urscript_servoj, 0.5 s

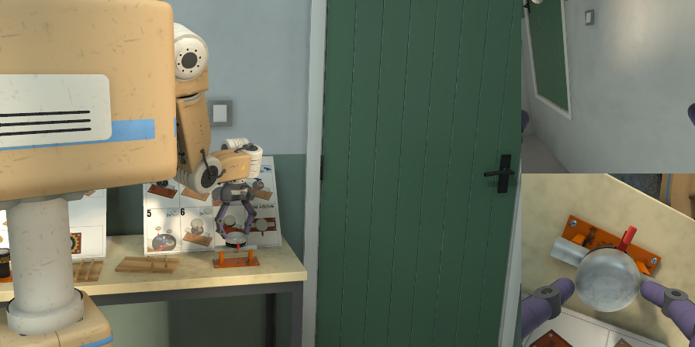R joints 19 12 71 78 -69 -105 -91, 261 -556 94, 0 0 -100, 2 100 0, 54, tips 0 -36 146, 0 35 147. L joints 19 68 23 121 -52 42 0, 348 254 617, 32 -94 -7, 94 33 -4, 126, tips 0 75 146, 0 -74 147. Torso joints 707. Base. Camera -893 153 553, 81 -55 -21, -57 -82 1
servoj([0.3380, 0.2046, 1.2361, 1.3667, -1.2051, -1.8368, -1.5914]) # right
rq_move(146) # right
set_thumb([0.000, -0.036, 0.146]) # right
set_index([0.000, 0.035, 0.147]) # right
servoj([0.3346, 1.1804, 0.4001, 2.1047, -0.9038, 0.7292, -0.0010]) # left
rq_move(0) # left
set_thumb([0.000, 0.075, 0.146]) # left
set_index([0.000, -0.074, 0.147]) # left
set_torso([0.707])
set_base([0.000, 0.000, 0.0000])

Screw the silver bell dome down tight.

servoj([0.3417, 0.2125, 1.2363, 1.3489, -1.2302, -1.8390, -2.4768]) # right
rq_move(186) # right
set_thumb([0.000, -0.031, 0.146]) # right
set_index([0.000, 0.030, 0.147]) # right
servoj([0.3404, 1.1832, 0.3965, 2.1035, -0.9020, 0.7299, 0.0028]) # left
set_torso([0.706])
set_base([0.000, 0.000, -0.0001])
